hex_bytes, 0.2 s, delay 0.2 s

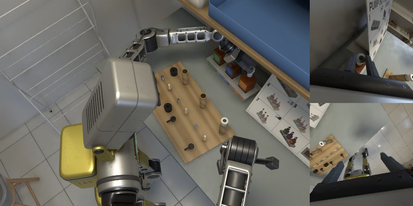R 114 840 202, 0 100 0, 12 0 -99, 110. L 275 1029 693, 66 60 -45, -48 -12 -87, 27. Base. Camera 2049, -11 88 47, 99 13 0

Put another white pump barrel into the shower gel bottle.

8008008008008008000007FD7FE7FE805814803E15800800800
